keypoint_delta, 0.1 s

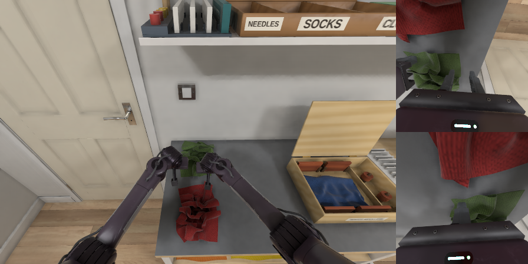R 48 730 500, 0 90 43, -100 0 0, 0. L -100 680 488, 0 91 42, -100 0 0, 36. Base. Head 0 42. Camera 1547, 0 67 74, 100 0 0

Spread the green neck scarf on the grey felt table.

R501502500499500498499500498 L500500500 B500500500
